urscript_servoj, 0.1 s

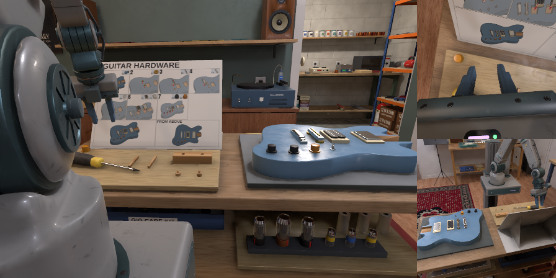R joints -20 24 0 116 -8 18 11, 560 187 979, 38 7 -92, 28 -96 5, 36. Torso joints 546. Camera -96 -152 1134, 95 7 -31, 7 -100 -2
servoj([-0.3491, 0.4145, -0.0066, 2.0263, -0.1464, 0.3103, 0.1838])
rq_move(171)
set_torso([0.546])

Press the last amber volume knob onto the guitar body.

servoj([-0.3521, 0.4686, 0.0651, 1.9744, -0.1384, 0.2735, 0.1496])
